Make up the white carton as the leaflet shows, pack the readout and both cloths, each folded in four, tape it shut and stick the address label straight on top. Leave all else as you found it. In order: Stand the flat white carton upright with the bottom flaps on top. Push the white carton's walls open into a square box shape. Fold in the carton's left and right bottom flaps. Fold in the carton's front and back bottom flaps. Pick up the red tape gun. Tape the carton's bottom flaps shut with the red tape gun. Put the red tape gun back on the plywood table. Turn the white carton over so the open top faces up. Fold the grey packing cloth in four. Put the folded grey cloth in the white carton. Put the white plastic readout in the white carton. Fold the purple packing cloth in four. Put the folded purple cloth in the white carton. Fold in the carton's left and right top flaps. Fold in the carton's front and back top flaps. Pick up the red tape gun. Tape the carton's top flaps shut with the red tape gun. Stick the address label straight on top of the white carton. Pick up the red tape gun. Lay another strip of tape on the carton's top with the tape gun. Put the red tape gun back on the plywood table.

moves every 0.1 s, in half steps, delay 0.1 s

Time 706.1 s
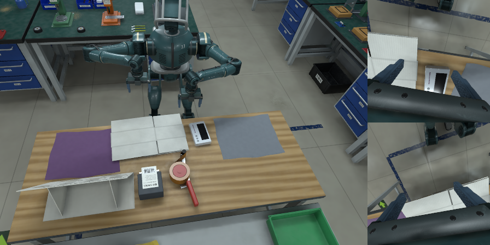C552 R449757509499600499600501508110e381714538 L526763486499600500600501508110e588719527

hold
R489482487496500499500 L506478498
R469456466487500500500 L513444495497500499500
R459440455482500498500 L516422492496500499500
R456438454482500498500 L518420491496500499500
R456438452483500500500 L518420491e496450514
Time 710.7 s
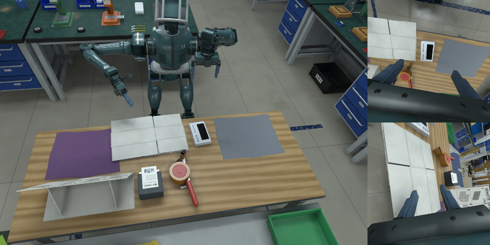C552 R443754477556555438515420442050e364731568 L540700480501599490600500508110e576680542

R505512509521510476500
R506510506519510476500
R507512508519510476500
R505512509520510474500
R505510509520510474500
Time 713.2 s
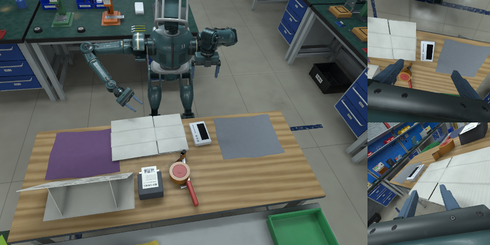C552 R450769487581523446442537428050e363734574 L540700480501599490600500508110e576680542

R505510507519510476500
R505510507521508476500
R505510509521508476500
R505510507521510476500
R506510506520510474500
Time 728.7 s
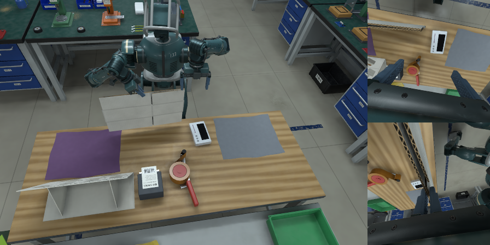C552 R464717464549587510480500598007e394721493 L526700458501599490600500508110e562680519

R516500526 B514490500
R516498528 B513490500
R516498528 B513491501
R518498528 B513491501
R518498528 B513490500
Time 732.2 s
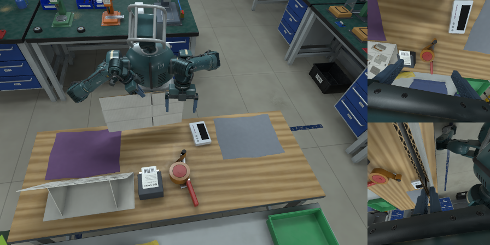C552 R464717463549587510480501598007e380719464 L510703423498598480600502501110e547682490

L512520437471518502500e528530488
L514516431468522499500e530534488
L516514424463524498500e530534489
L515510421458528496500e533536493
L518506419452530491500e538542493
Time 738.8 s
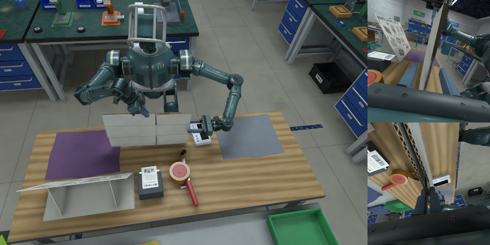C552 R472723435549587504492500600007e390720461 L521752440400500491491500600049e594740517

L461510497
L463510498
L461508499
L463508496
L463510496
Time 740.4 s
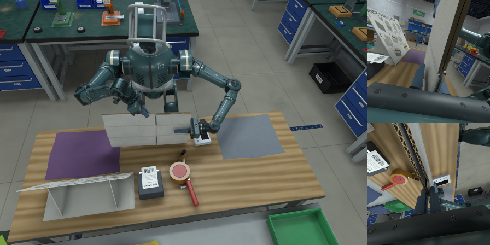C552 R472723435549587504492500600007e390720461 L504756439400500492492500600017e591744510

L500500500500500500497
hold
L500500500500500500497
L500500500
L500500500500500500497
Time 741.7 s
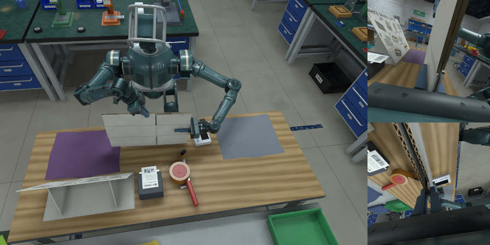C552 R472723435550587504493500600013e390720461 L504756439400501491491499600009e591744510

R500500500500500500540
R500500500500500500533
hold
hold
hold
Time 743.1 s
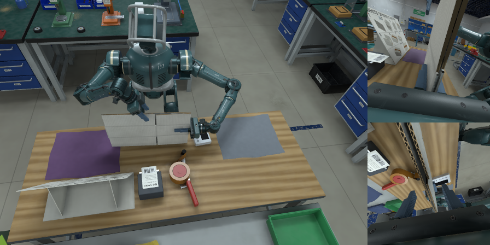C552 R471723436550587504493500600059e389720461 L504756439400501492492500600009e591744510

R473478497
R463468496
R461466497
R454478497501500496500
R444496496502500487500
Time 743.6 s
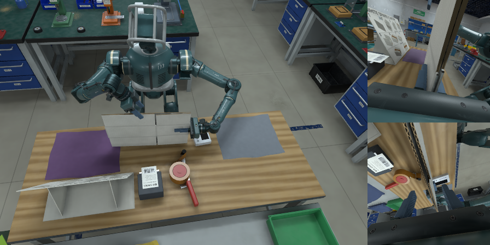C552 R464717435550587503493500600059e386717462 L504756439400501492492500600009e591744510

R435506495502500480500
R433508496500500477500
R435508497502500476500
R433508496503500478500
R433508496503500478500e442532535
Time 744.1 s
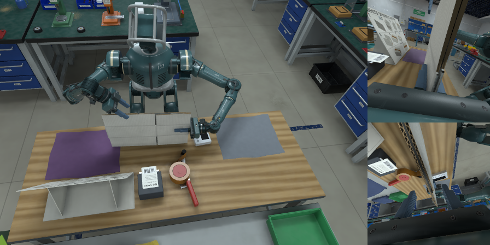C552 R447717434565576504493501600059e370727468 L504756439400501491491500600009e591744510

R435508495503500478500
R435508495503498478500
R434506493501498478500
R441514495502500476500
R457530498503500473500
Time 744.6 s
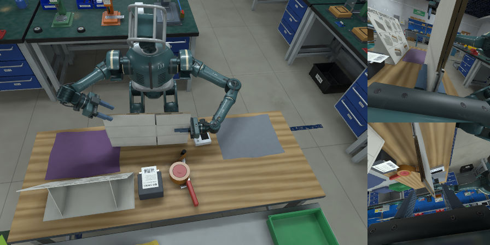C552 R428719432579560506492501600059e357737478 L504756439400501491491499600009e591743510

R468542499503500473500
R472544499501500474500
R472544499503500471500
R472544499503500471500
R470544498503500471500
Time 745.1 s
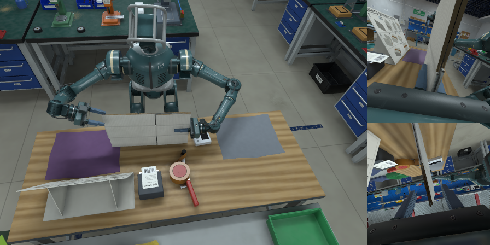C552 R418730431592538507493500600059e349749489 L504756439400501491491500600009e591743510

R470542498503500471500e487530534
R483552500503500473500
R508564504502498476500
R527574505500498477500
R531576504500500477500
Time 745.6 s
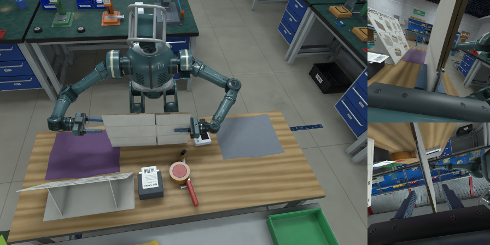C552 R413744431599512508492500600059e346760498 L504756439400501491491500600009e591744510

R522558503502500482500
R509526501
hold
hold
R517500500500500500495
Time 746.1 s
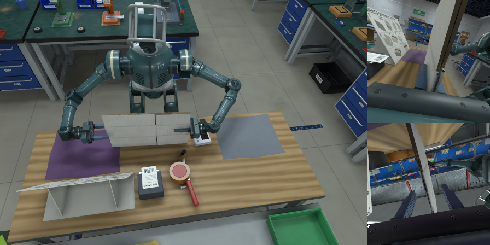C552 R417756431600500508492500600059e350769500 L504756439400501491491500600009e591743510

R532500501
R537502502500500500495
R535500503
R537500502500500500495
R537500502
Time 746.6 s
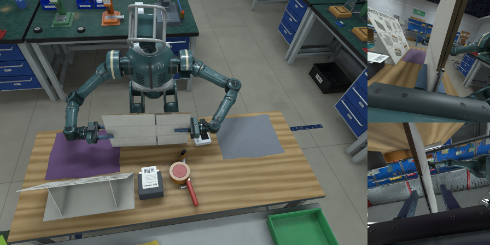C552 R425756432600500508492500600051e352771499 L504756439400501492491500600009e591744510

R537502502500500500495
R534502501
R526500501
R515500501
R511500500
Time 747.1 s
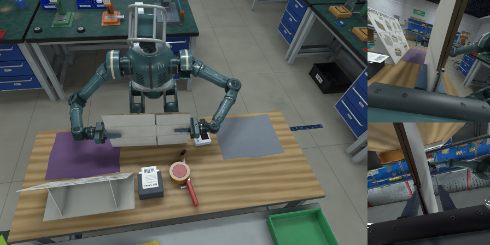C552 R434757432600500508492500600041e355773497 L504756439400501492492500600009e591744510

R511500500
R511500500
R511500502
hold
hold
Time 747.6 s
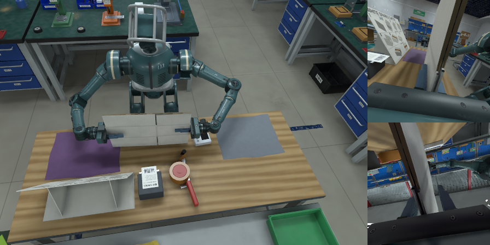C552 R437756432600499507493500600041e356774497 L505756439400501491491500600009e591743510

hold
R507502502 L494498500500500500531
hold
R507500502
hold
R505500502
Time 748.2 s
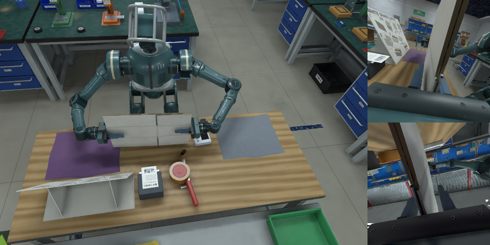C552 R437757432600499507493500600041e356774497 L505756439400501491491500600028e591743510

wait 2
R505500502
R507500502
hold
R508500504 L492502503500502500500
R508500504
L492500501
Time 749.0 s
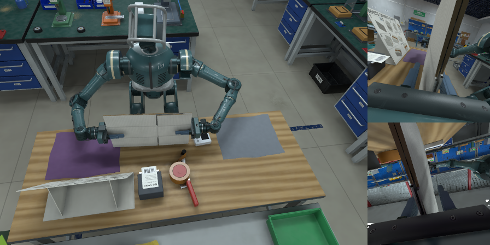C552 R437757432600499507493500600041e356774497 L505756439400500491491500600040e591744510

hold
R507500502
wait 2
R508500504501498502540 L492502501500500500540
R510500503501498502540 L492502501500500500540
R509500501500500500540 L492500501499500498540
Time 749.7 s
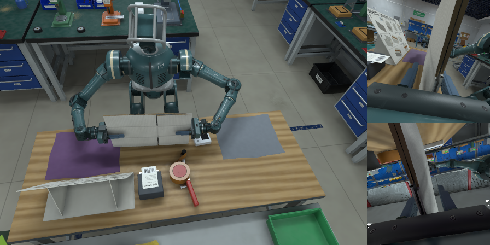C552 R438757432600500508492500600047e356774496 L505756438400500491491499600051e591744510

R507500502500500500540 L490500501499500498540
R508500504500498500540 L490500501499502498540
R508500504500498500540 L491502503500502500537
hold
hold
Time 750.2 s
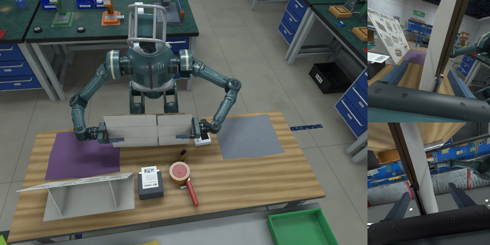C552 R438757432600499508492500600092e356774496 L505756439400500491491500600096e591744510

hold
hold
L492500501
hold
R510500503
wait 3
R510500503
R512500504
R514500504 L489502500499500498500
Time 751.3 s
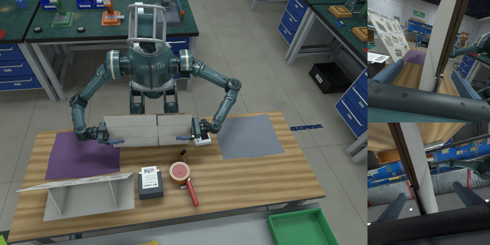C552 R438757432600499508492500600110e356774496 L505756439400500491491500600110e591744510

R515500505501498502500
R515500505 L488500502500500500500
R517500505
R516500503500498500500
R512500504 L489502500499500498500
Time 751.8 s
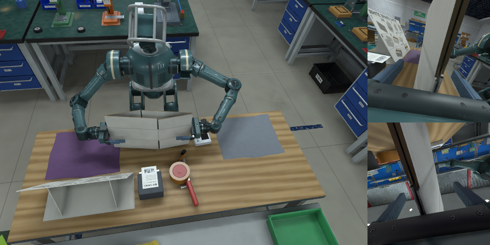C552 R439757432600499508492500600110e357774496 L505756438400500491491500600110e591744511

R510500503499498503500
R510500503
R510500503500498500500 L496500499500498500500
R511500502500498500500
R513500502 L497502499
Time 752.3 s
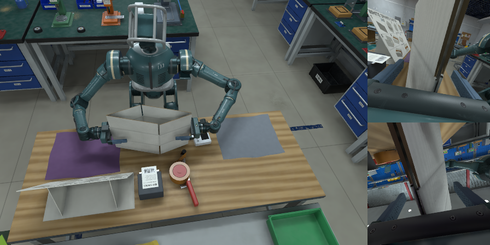C552 R441757433600499510490500600110e358775495 L504756438401500490490500599110e591744511

R514498504500496500500 L497502499501498497500
R514500504
R514500504 L496502499500498500500
R512500504499498503500 L497502499500498500500
R512500504499496503500e502494493 L497500499500498500500
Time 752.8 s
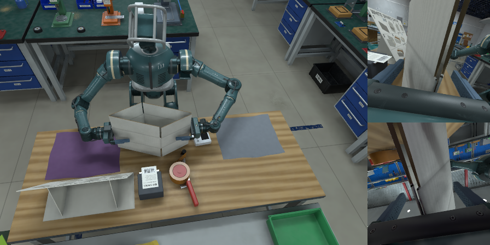C552 R444757433599499512488500599110e359776494 L504756438401500488488500599110e591744511

R514500504e502494493 L497500499499498498500
R513500502500498500500 L497502499499498498500
R512500504 L498502501500496500500
R512500504500498500500 L498502501
R510500503
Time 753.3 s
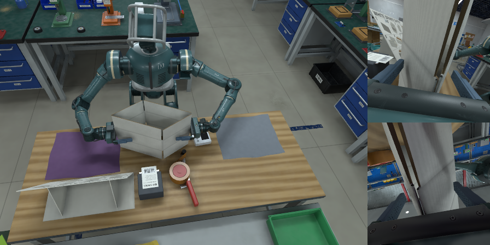C552 R447757434599500514486500599110e360775492 L504756437401500485485500599110e592744512

R504500501501498502500
hold
hold
hold
R487500498 L513502502
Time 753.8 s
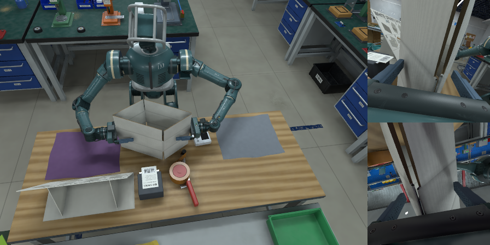C552 R449757435599500515485500599110e361775492 L504756437401500485485500599110e592744512

R471500495 L529502503
R464500494 L537502504
R465500496 L535502504
R465500496 L535502504
R466502495500500500495 L535502504500500500497
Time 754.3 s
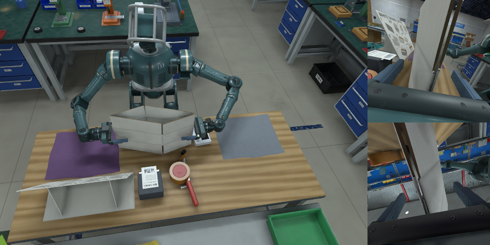C552 R440757433599500515485500599110e359774493 L512757438401500485485500599110e593743515

R468502494 L533502503
R471500495500500500495 L527502503502500499497
R473498497 L525500504
R476500498500500500495 L525500504500500500497
R476500498e489490504 L525500504
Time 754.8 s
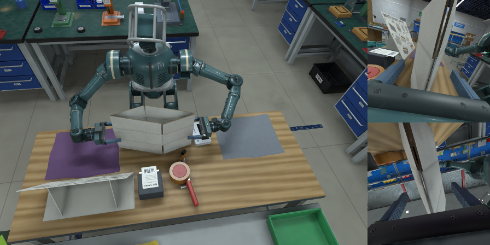C552 R432757432599500515485500599096e357773495 L521757440401500485485499599102e595743518

R475500496500500500495 L524500502500500500497
R473500497 L526500501
R476500498500500500495 L524500502500500500497
R476500498 L525500504
R473500497500500500495 L527500503500500500497
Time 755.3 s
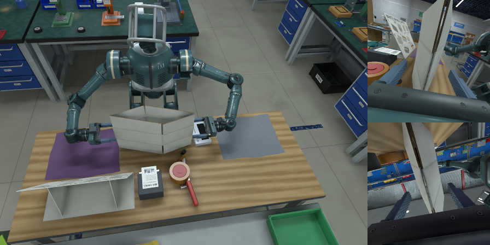C552 R425757432599500515485500599085e354771496 L527757440401500485485499599095e596742521

R473500497 L524498502e503490508
R478498497500500500495 L522498503500500500497
R487500498 L513500502
R496500499500500500495 L504502501500500500497
R500500500
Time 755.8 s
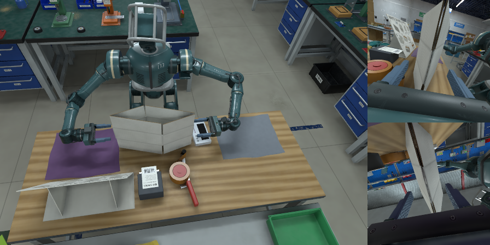C552 R420757431599500515485500599071e353770496 L533757441401500485485499599087e596741522

R500500500500500500495 L500500500500500500497
hold
R500500500500500500495 L500500500500500500497
hold
R500500500500500500495 L500500500500500500497
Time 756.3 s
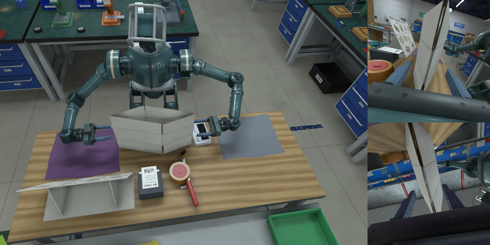C552 R420757431599500515485500599060e353770496 L533757441401500485485500599080e596741522

hold
R500500500500500500495 L500500500500500500497
hold
R500500500500500500495 L500500500500500500497
hold
